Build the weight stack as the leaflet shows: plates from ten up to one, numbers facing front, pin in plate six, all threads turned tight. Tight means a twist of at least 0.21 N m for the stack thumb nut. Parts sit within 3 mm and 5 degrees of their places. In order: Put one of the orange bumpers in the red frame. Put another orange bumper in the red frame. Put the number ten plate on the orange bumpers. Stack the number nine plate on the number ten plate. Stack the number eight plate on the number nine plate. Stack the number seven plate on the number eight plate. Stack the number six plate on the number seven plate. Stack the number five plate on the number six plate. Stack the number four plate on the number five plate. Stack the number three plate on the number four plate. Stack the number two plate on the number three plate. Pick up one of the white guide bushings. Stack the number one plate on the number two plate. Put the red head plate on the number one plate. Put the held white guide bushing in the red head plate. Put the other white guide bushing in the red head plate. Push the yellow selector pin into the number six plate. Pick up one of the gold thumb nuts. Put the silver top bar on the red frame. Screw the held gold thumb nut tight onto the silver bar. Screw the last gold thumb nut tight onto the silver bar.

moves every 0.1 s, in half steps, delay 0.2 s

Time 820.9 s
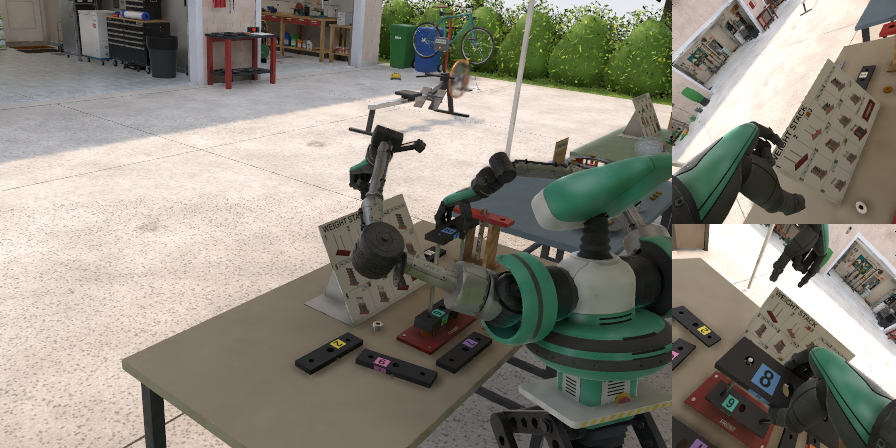C521 R583653628499600496417501556041t515517624i521575625m504571625r488574621l473575609e686618638 L526637637500600499534499406052t515499625i515408625m506456574r490460566l478461560e526630542

R500496498
hold
Rt499525495m501496499
R502494498
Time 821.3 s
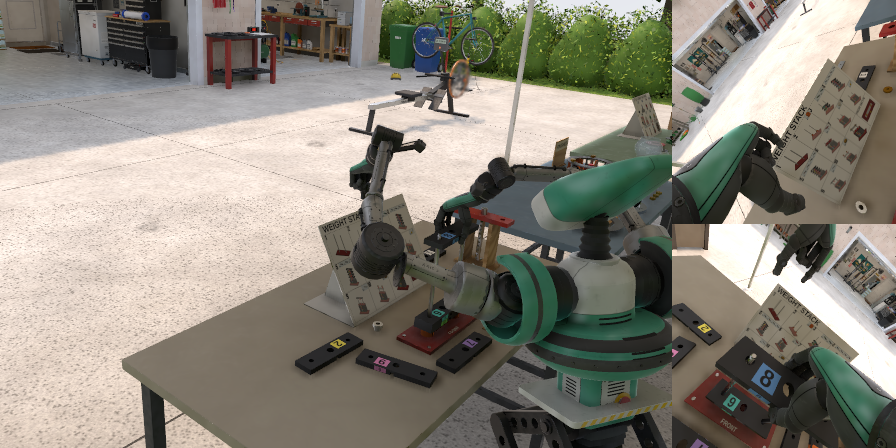C521 R583656628499600496418502557040t515518624i521575625m504570625r488574621l472575609e686618638 L527637637500600499534499406052t515499625i515408625m506456574r490460566l478461560e526631542

R502508498
R502528498t499524495i500486498m500496499r500497499l500497500
R502558498502500498500
R502584498e495526512
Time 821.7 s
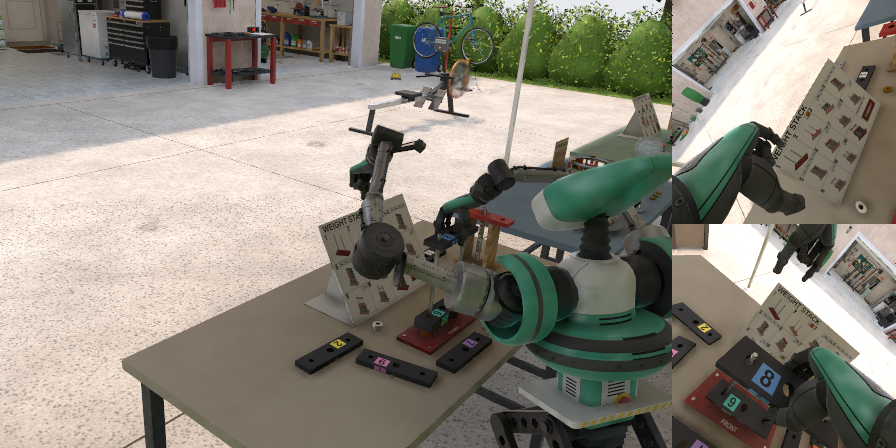C521 R583658628499600496418501557040t515518624i521575625m505570625r488574621l472575609e686619638 L527637637500600499534499406052t515499625i515408625m506456574r490460566l478461560e526631542

R500602498t499523495l501497500e495532514
R500608498502498500500t499522495r500497500e491536513
R502610498502498498500m500497499e487540515
R500608498t500521496i500487497e483536509
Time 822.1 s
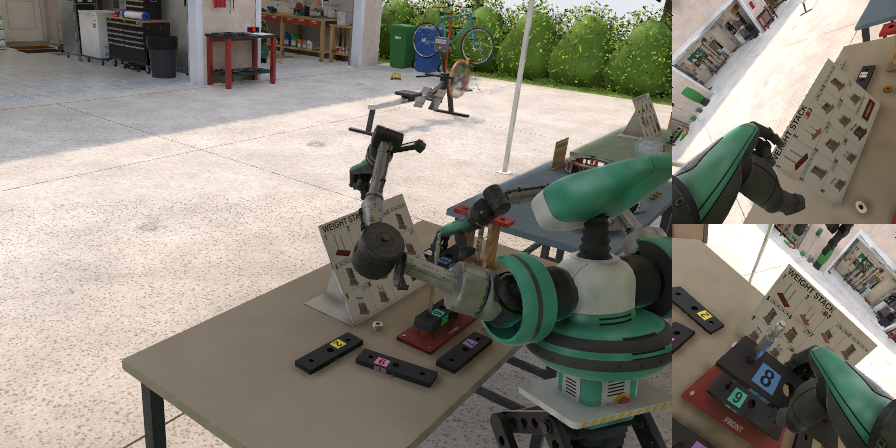C521 R583677628500600497418502557040t515518624i521575626m504570625r488574621l472575609e686624641 L527637637500600499534499406052t515499625i515408625m506456574r490460566l478461560e526631542

R500602498502500498500
R500584500t499518497i500490498m499500500r500498500l500497500
R500554500
R502532500
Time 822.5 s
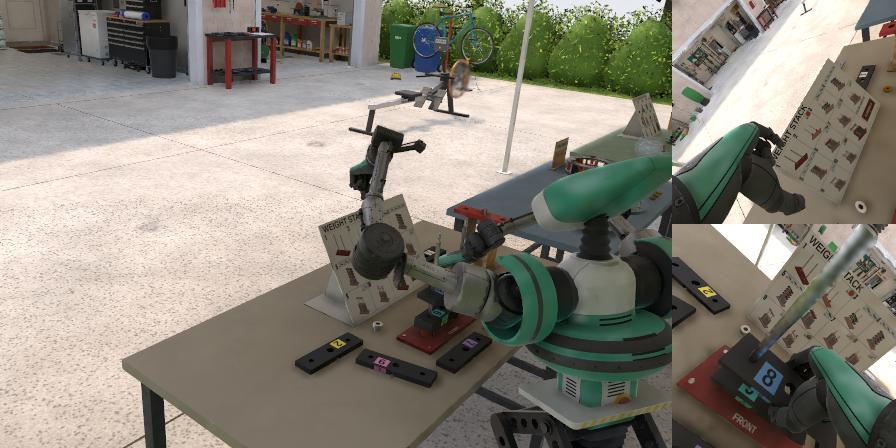C521 R583701628501600498417502556037t515518624i521573625m504568625r488572621l473575609e682634644 L526638637500600499534499406052t515499625i515408625m506456574r490460566l478461560e526631542

R500510498
Rm501500500
Rr500497499
Rt499518497
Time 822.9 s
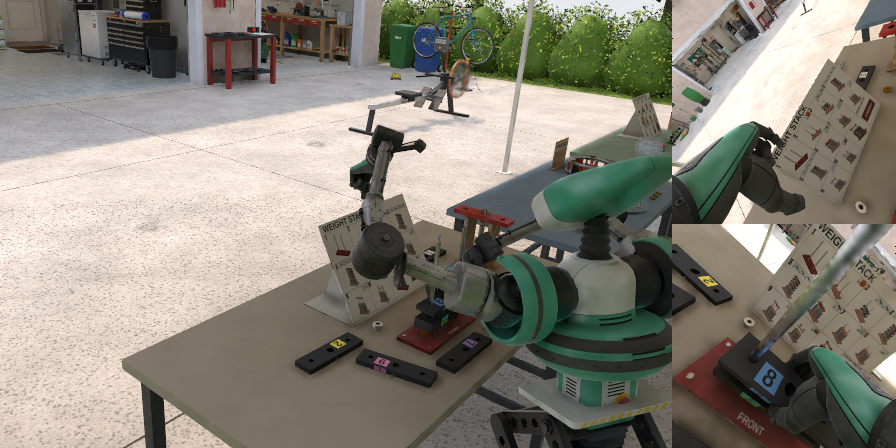C521 R583706628501600498417501556037t515518624i521573625m503568625r488573621l472575609e682637644 L527637637500600499534499406052t515499625i515408625m506456574r490460566l478461560e526631542

R500502498t500513498i500493499r500498500l500498500
R500504500t500505500i500498500r500499500l500499500
R502506498t500499500i500501500m500501500r500501500l500501500
R502510500i500502500m500502500r500502500l500502500
R502514498t500500499i500503500m500503500r500503500l500503500
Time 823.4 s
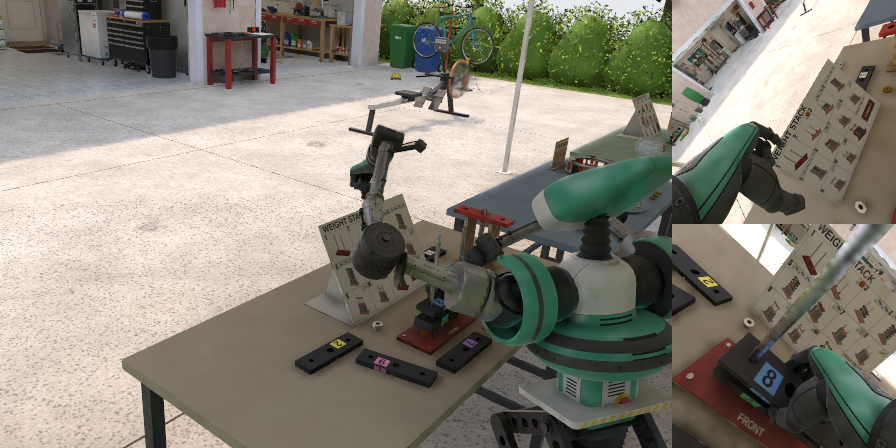C521 R583707628500600499417501556039t515516625i521573625m504568625r487572622l472575609e682637644 L527637637500600499534499406052t515499625i515408625m506456574r490460566l478461560e526631542

R502516498t500500499i500504501m500504501r500503500l500503500
R502518498t500497500i500508501m499509501r500506500l500506500
R502520498t500491500i500515501m499519501r500511500l500510500
R502522498t500485500i501523501m500522502r500514500l500512499
